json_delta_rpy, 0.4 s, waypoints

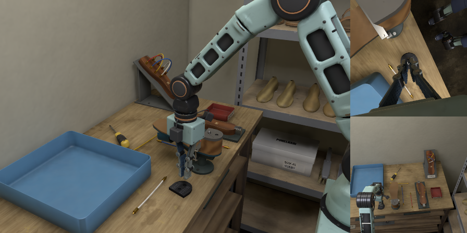R 481 -47 63, -1 0 -100, -97 24 1, 7. Base. Camera 127 677 657, 42 -79 -45, -88 -47 0

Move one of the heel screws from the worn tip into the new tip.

{"arm": {"position": {"x": 2.0, "y": 1.1, "z": -18.3}, "rotation": {"roll": 0.0, "pitch": 0.0, "yaw": -0.1}, "grip": 0.00}}
